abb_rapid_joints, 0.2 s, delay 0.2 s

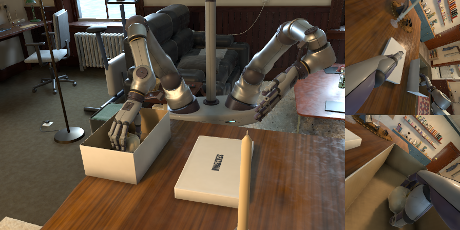R joints 6 22 115 -101 32 106, 588 -373 38, 11 -8 -99, 85 -51 14, 86, tips 16 0 137, 27 102 138, 6 103 138, -16 101 134. L joints -5 39 52 43 76 33, 586 65 230, -36 -92 -13, -79 24 56, 33, tips 61 -114 82, 33 -159 106, 5 -170 111, -22 -161 105. Camera 1652 -206 658, -90 0 -44, 2 100 -6
T_ROB_R: MoveAbsJ [6.0,21.7,114.8,-101.4,32.3,106.0], vmax, fine, tool0;
T_ROB_R: g_MoveTo 86.1;
T_ROB_R: Set_thumb [16.3,-0.3,137.2];
T_ROB_R: Set_index [27.1,101.8,138.3];
T_ROB_R: Set_middle [5.5,102.8,138.2];
T_ROB_R: Set_ring [-16.3,100.9,134.3];
T_ROB_L: MoveAbsJ [-5.1,38.7,51.7,42.5,75.6,33.5], vmax, fine, tool0;
T_ROB_L: g_MoveTo 33.4;
T_ROB_L: Set_thumb [61.3,-114.4,81.7];
T_ROB_L: Set_index [33.5,-158.8,105.6];
T_ROB_L: Set_middle [5.5,-169.7,111.1];
T_ROB_L: Set_ring [-22.4,-161.4,105.0];

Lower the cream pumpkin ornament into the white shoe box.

T_ROB_R: MoveAbsJ [5.0,20.7,114.2,-98.3,32.7,103.0], vmax, fine, tool0;
T_ROB_R: g_MoveTo 91.2;
T_ROB_R: Set_thumb [16.4,-2.7,137.1];
T_ROB_R: Set_index [27.6,104.5,138.2];
T_ROB_R: Set_middle [5.5,105.4,138.1];
T_ROB_R: Set_ring [-16.4,105.8,134.1];
T_ROB_L: g_MoveTo 33.5;
T_ROB_L: Set_index [33.7,-158.4,105.9];
T_ROB_L: Set_middle [5.5,-169.9,110.9];
T_ROB_L: Set_ring [-22.1,-161.2,105.6];
